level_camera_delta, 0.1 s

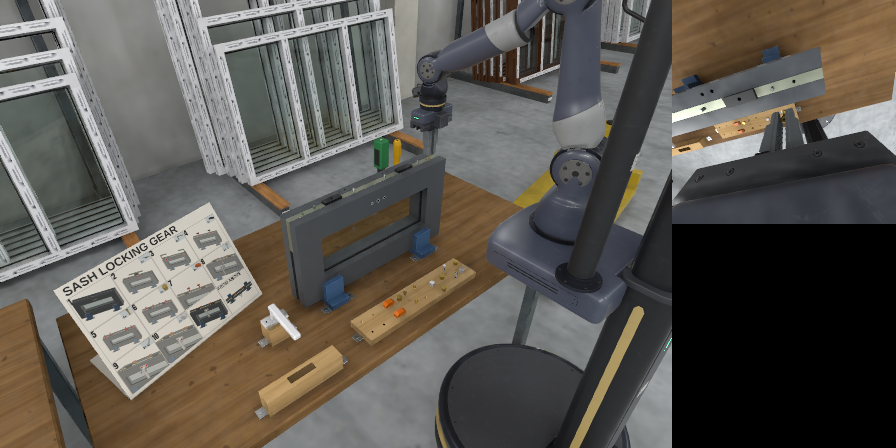R 227 547 1121, 0 100 -1, 80 0 60, 8. Base. Camera 1629, -3 57 82, 100 6 0

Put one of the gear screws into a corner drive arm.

R500504535500500500493 B500500500
